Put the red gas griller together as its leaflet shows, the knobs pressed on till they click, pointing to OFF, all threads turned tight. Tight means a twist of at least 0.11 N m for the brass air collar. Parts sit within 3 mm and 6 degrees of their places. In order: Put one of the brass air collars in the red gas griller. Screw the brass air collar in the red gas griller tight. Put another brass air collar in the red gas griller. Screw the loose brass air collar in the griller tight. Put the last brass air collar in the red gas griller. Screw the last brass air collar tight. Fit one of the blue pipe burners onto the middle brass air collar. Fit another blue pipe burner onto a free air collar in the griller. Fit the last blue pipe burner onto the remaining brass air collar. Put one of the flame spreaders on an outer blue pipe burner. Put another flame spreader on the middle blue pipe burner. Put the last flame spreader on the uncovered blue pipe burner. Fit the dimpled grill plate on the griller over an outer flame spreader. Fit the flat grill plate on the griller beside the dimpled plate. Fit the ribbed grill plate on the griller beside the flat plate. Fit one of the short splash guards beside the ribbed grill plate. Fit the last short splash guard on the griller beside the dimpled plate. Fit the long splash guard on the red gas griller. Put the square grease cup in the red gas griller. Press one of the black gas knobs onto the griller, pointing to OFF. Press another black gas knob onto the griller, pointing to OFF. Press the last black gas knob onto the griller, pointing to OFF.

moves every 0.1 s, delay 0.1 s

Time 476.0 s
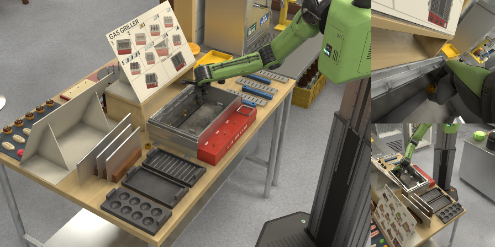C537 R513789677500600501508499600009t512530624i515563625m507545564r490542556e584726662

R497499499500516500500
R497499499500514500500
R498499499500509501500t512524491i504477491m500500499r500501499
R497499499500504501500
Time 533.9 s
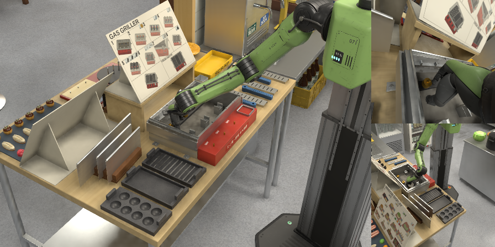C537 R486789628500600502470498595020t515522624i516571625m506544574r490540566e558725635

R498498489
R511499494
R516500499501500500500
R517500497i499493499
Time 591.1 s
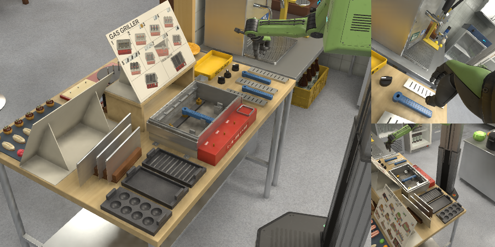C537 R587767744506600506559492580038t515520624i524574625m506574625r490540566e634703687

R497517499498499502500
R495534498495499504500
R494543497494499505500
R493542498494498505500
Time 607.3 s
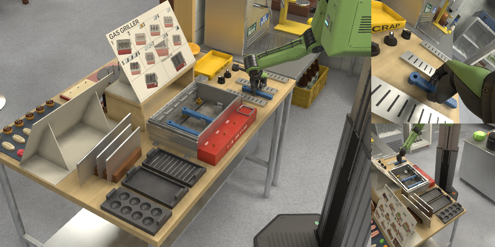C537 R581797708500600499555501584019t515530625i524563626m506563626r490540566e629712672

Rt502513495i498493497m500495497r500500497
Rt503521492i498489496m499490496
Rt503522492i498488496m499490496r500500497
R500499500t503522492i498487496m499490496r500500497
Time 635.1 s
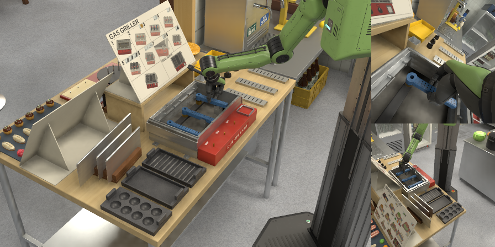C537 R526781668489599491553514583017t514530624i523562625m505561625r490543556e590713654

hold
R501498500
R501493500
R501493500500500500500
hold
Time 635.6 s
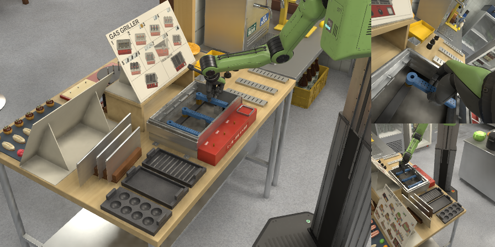C537 R526780669489599492553513584017t514530624i523562625m505562625r490543556e591713654

R499500497
R498500497
hold
R499500498500500502500i499491497m500488494
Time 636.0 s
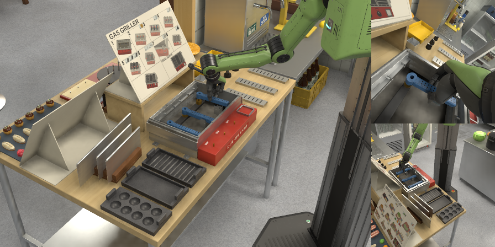C537 R527779668489599491553513584017t514531624i523563625m505563625r490543556e591713654

R499502497500501503500
R499504497500501503500
R500505499
R500505500500500500500
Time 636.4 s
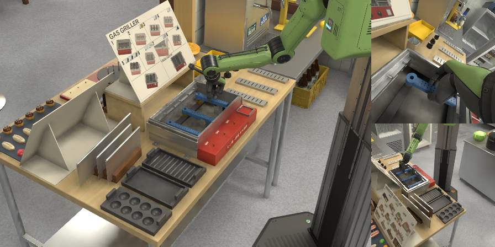C537 R526780668486599491554515583017t514531624i524563625m506563625r490543556e591714654

R501506500499500500500
R501506500
hold
hold
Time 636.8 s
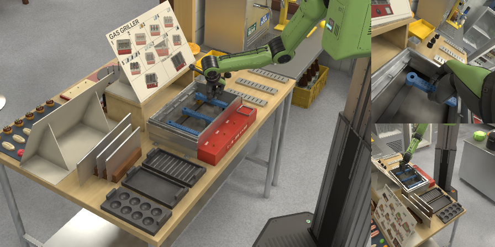C537 R526781668485598491554516583016t514531624i524562625m506563625r490543556e591714654

R501499500500500499500
R501494500
R500493500t503521493m500489495
R500495500500500500500
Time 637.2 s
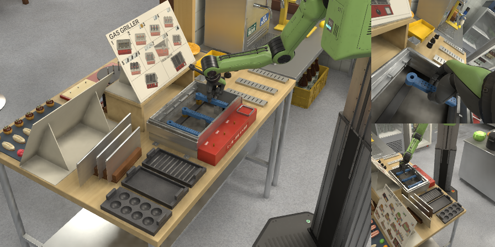C537 R526780668486599491554515583017t513531624i524562625m506563625r490543556e592714654

hold
hold
R500499500500501498500
R501499501500502496500
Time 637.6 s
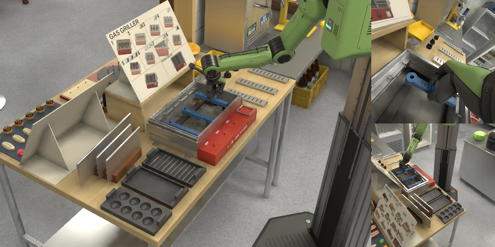C537 R526779668486599492554515583017t514531624i524562625m507563625r490543556e592714654

hold
hold
hold
R501500499
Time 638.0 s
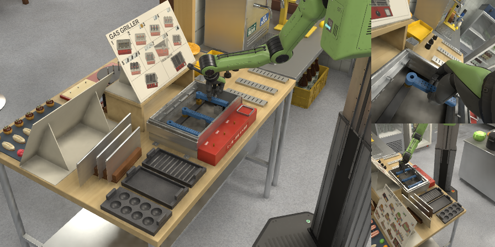C537 R526779668489599492556513582017t514531624i524562625m507563625r490543556e590713654

R501502499500500501500
R501504500t504521492
R501505500
R501507500
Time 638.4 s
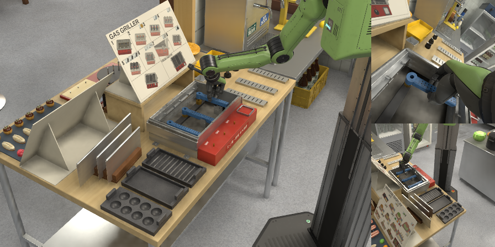C537 R527780668488599492555513582017t514531624i524562625m507563625r490543556e590714654

R501508500499500500500
hold
R501505500m499491496
hold
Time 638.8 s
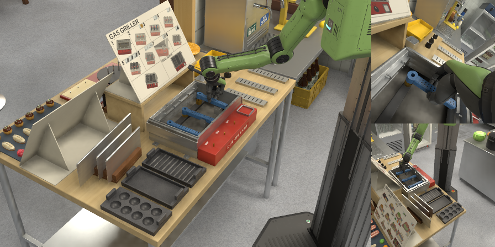C537 R527781668489599492555513582017t516530624i524563625m507561624r490543556e590714654

hold
R501499500500500500500
R501494500
R501494500
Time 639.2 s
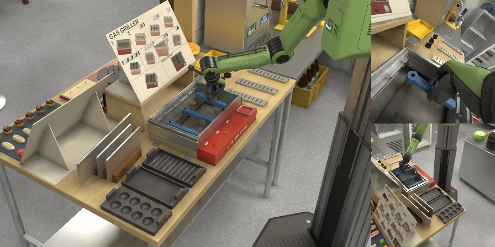C537 R527781668489599492555513582017t516530624i524563625m506561625r490543556e590714654

hold
Rt501521493
R499500498
R498500498500499500500
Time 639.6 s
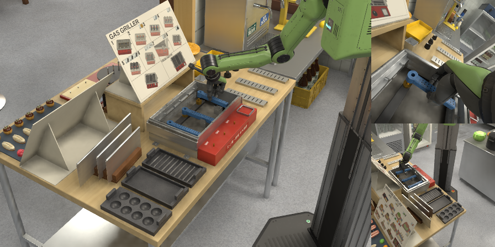C537 R527779668489599492556513582017t516531624i524563625m506562625r490543556e591714654

R498499500499495500500
R498498501498491500500
R499498501499493500500
hold
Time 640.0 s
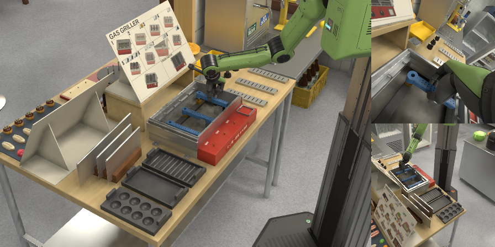C537 R526779668489599490550514586017t516531624i524563625m506562625r490543556e591714655

hold
hold
R501499500
R501500500
R501501499500501499500
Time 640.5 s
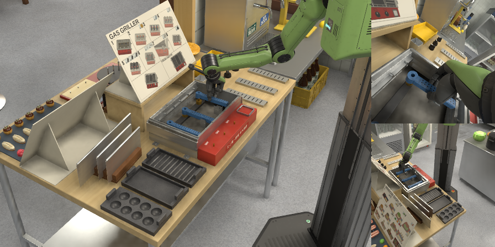C537 R526779668490599490548514587017t516531624i524563625m506562625r490543556e592714655

R501503499500502499500
R501505499
R501507500t500521493
R501509500499500501500
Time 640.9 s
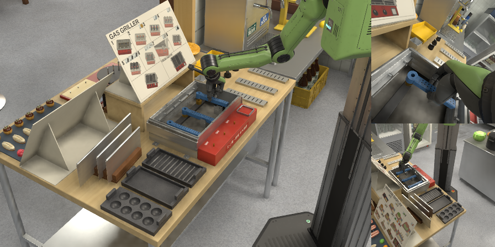C537 R526780668490599490549513586017t516531624i524563625m506562625r490543556e591713655

R501510500
hold
R500510499
hold
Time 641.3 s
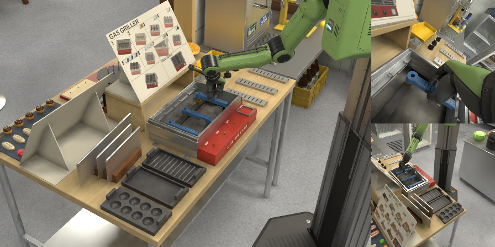C537 R527780669490599491549513586017t515530624i524562625m506561625r490543556e591713655

hold
R499507499498500500500t501523492m500493496
R499505499498499499500
R498505499
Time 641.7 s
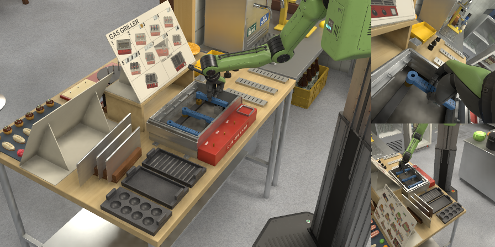C537 R527780669491599491550512586017t515530624i524562625m506561625r490543556e591713655

hold
R499506497
R500506497
hold
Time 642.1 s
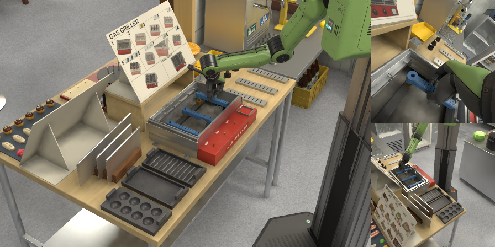C537 R527780669492599490550513586017t515530624i524562625m506561625r490543556e590713655

R501506497i499493498m499491495
hold
R501506498
R502506499
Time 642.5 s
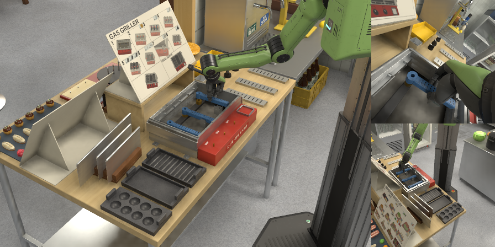C537 R527780669492599490549513586017t515530624i524562625m506561625r490543556e591713655

hold
R502506500
R501506500
R500506500
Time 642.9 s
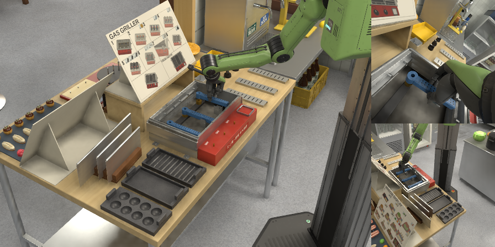C537 R527780669492599490549513586017t515530624i524562625m506561625r490543556e591713655

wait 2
R499506499
R500506499
R501506498
R501508498
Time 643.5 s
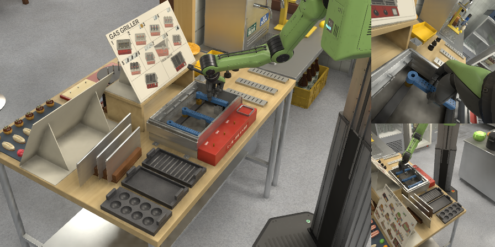C537 R526780669492599490549513586017t515530624i524562625m506561625r490543556e590713655

R501510498
hold
R501511499
hold
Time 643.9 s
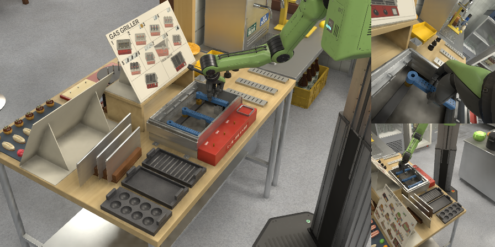C537 R527780669492599490549512586017t515530624i524562625m506561625r490543556e590713655

Rt502523492i498490497
R500510498
R500508499498499502500
R499506499498498503500
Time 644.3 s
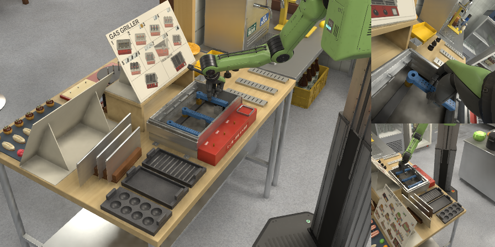C537 R527780669492599491549512586016t516530624i523562625m506560625r490543556e590713655

R498506498
R498506497
R499506496
R500506495
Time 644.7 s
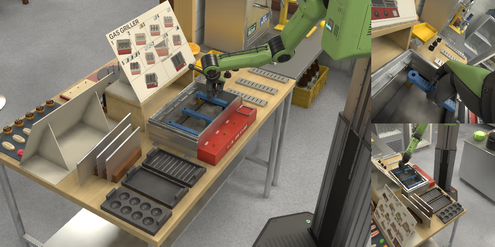C537 R526779669490599490548513587017t516530624i523562625m505560625r490543556e591713655

R501506496
R502506496
R503506496
R503506497
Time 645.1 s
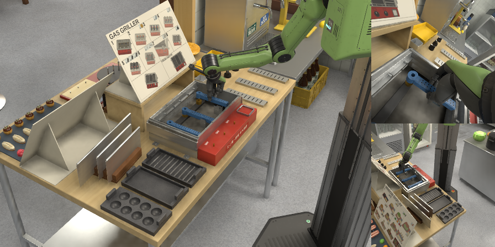C537 R527779669490599490547514587017t516530624i523562625m506561625r490543556e592714655

R503506499
R502506500
R502506501499501501500
R501506501
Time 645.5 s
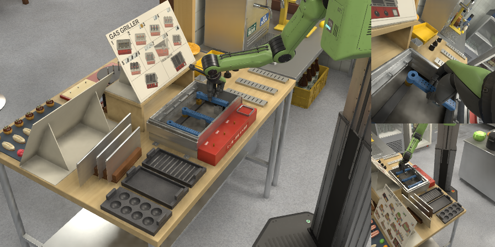C537 R527779669490599490547513587017t516530624i523562625m506560625r490543556e592714655

R500506501
R499506501499500500500
R499506500m500494496
R498506499
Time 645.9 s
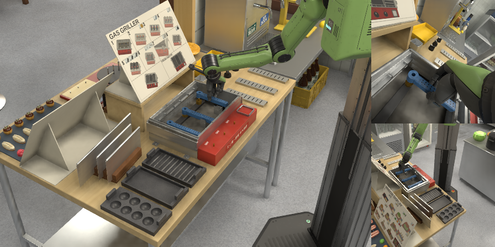C537 R527779669490599491548513587016t516530624i523562625m505560625r490543556e592713656

R500506498
R501507498
R501509498498499501500
R501511498
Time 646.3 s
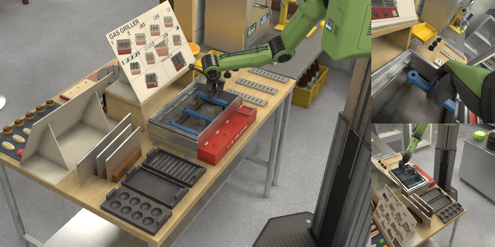C537 R527779669490599490548513587017t516530624i523562625m506560625r490543556e592713655

hold
hold
hold
R500505498
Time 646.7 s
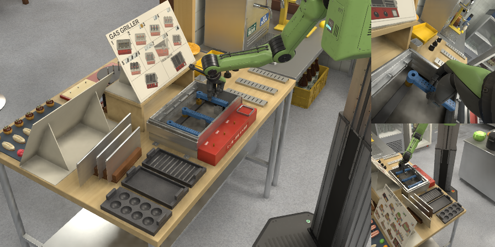C537 R527779669490599491547513587017t516530624i523562625m506560625r490543556e592713656

R500501498499500500500
R500500498
hold
R500502496
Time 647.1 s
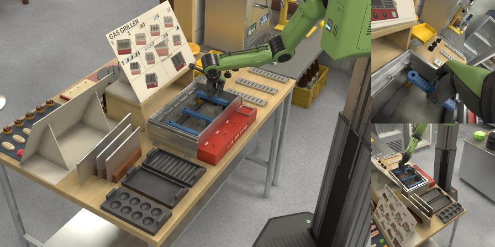C537 R527779669490599491548513587017t516530624i523562625m506561625r490543556e592713656

hold
Rt502522492m500491495
R499504497499499502500
R499506497499498503500
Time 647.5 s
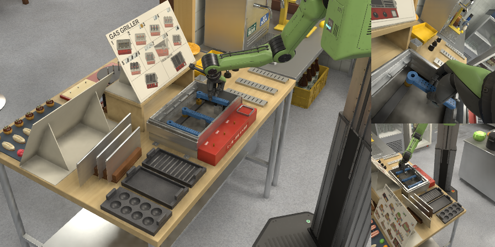C537 R527779669490599490548513587017t516530624i523562625m506562625r490543556e592714655

R500507498499499503500
R500509499
R500512499
R500514499
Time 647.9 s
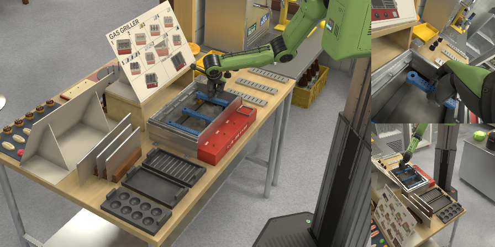C537 R527779668487599490546515588017t516530624i523562625m507561625r490543556e594714656

R500514499498499501500
hold
hold
hold
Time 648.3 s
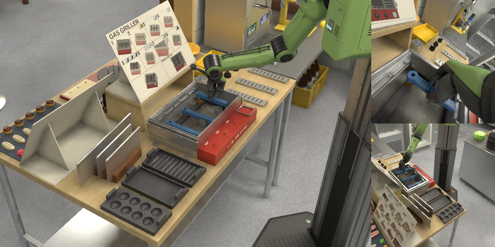C537 R527779669488599491546514588016t517529624i523562625m507560624r490543556e594714656

R499512498497498501500
R498510498497496501500
R498509498
R498509497m499495496
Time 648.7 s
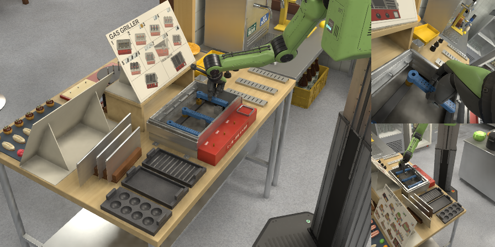C537 R527779669488599490544514589016t518529624i523562625m506559624r490543556e594714657

hold
R499510497
R501510496
R502510496
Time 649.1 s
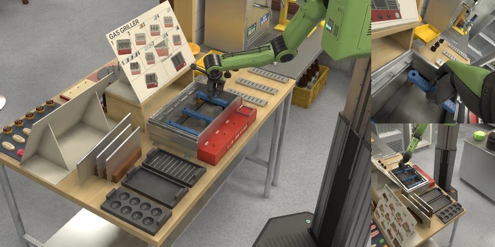C537 R527779669488599490543515589016t517529624i523562625m505559624r490543556e594714657

R502510497
hold
R502510498
R502510499498500501500
hold
R501510499
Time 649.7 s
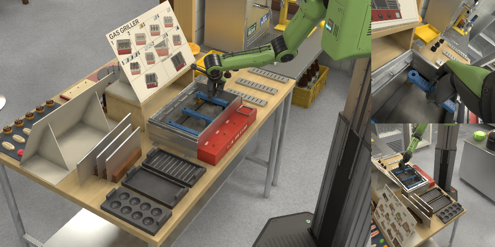C537 R527779669488599490543515589016t517529624i523562625m506559624r490543556e595714657

hold
R500510499
hold
R500510498
hold
R501510498
R501512498
R501514498
R501515498
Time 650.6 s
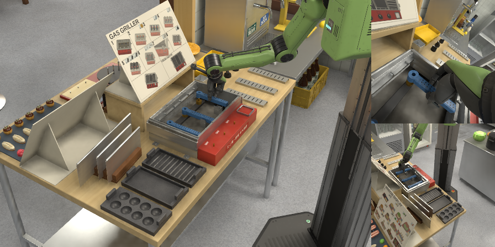C537 R527779669488599490543514589016t517529624i523562625m505559624r490543556e595714657

hold
hold
R500512499498497503500
R499510499498495504500
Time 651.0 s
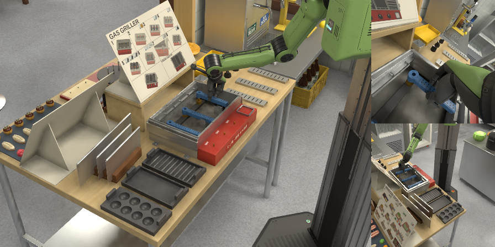C537 R527779669488599490543514589016t518529624i523562625m505558624r490543556e594714657

R499510498
R499510497497498502500
R499511496
R500511496
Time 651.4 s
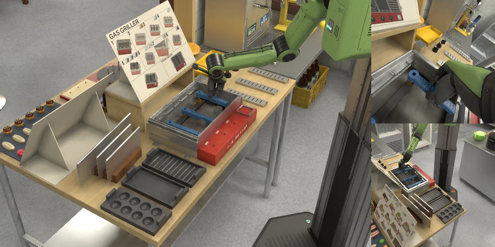C537 R527779669485598489539516591016t518529624i523562625m505558624r490543556e596714658

R501511496
R502511496
R502511497
R503511498
